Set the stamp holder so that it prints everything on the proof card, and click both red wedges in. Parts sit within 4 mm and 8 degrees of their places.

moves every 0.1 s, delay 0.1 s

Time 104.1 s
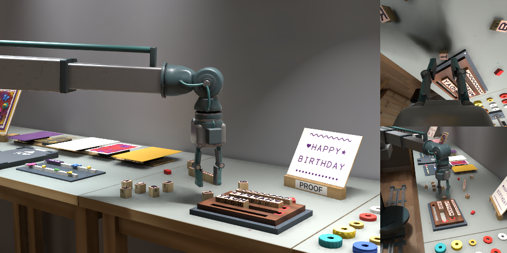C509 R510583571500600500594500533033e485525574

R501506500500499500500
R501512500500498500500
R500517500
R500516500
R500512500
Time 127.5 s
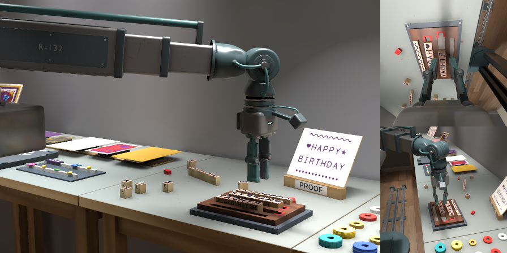C509 R535572537500600500438500421026e511512535

R496500515500489500500
R491500531500478500500
R487501546500467500500
R483502561500457500500
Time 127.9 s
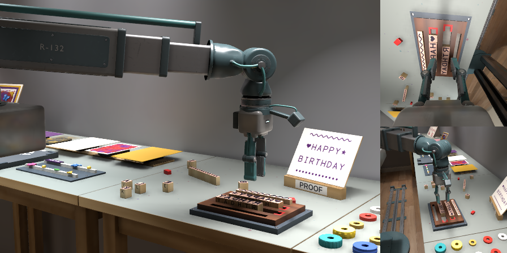C509 R533572544500600500453500412033e509512539

R480502570500450500500
R479503575500447500500
R478503577500445500500
R479504577501445501500
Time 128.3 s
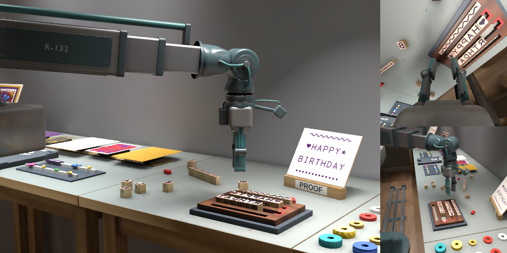C509 R526572569500600499511499401033e503513559

R479504577501445501500
R479505576501445501500
R478505576501445500500
R478505577501445500500
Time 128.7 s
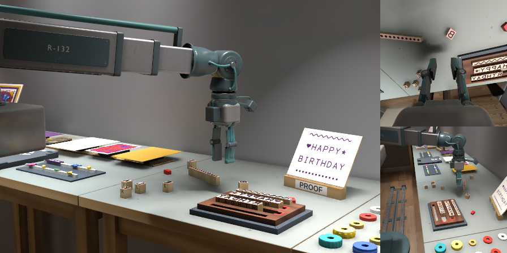C509 R519574596500600499571500430033e498514582

R479506577501445500500
R479506577500445500500
R479507576500445500500
R479507576500445501500
